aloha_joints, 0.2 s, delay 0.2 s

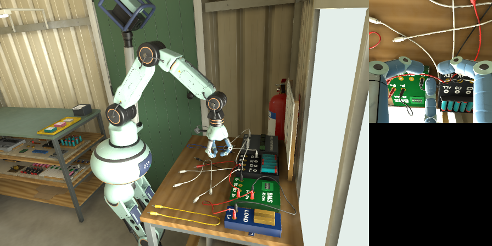R joints 7 28 98 -2 49 -67, 496 -75 135, -2 -4 -100, 48 88 -5, 24, tips 0 -20 132, 18 10 132, -17 10 133. Torso joints 299. Base. Camera 714 -1020 711, -33 86 -39, 94 32 -9
[0.127, 0.481, 1.709, -0.041, 0.862, -1.168, 0.17, 0.000, -0.020, 0.132, 0.018, 0.010, 0.132, -0.017, 0.010, 0.133, 0.299, 0.000, 0.000, 0.000]

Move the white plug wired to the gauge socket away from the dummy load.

[0.280, 0.473, 1.750, 0.000, 0.829, -0.819, 0.17, 0.000, -0.021, 0.133, 0.018, 0.010, 0.132, -0.017, 0.010, 0.132, 0.299, 0.000, 0.000, 0.000]
